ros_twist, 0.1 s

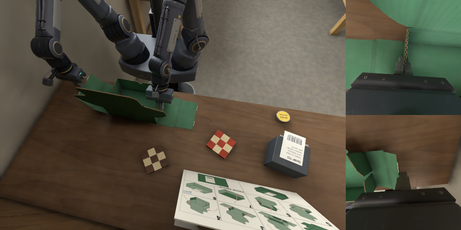R 411 -265 932, 0 0 -100, -3 -100 0, 0. L 430 100 858, 39 -1 -92, -3 -100 0, 3. Base. Camera 776 260 1548, -44 -12 -89, -20 98 -4

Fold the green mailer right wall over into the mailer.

right_twist: {linear: {x: 0.010, y: 0.183, z: 0.133}, angular: {x: 0.00, y: 0.00, z: 0.00}}
right_gripper: {position: 0.000}
left_twist: {linear: {x: 0.000, y: 0.000, z: 0.000}, angular: {x: 0.00, y: 0.00, z: 0.00}}
left_gripper: {position: 0.001}
cmd_vel: {linear: {x: 0.000, y: 0.000}, angular: {z: 0.00}}
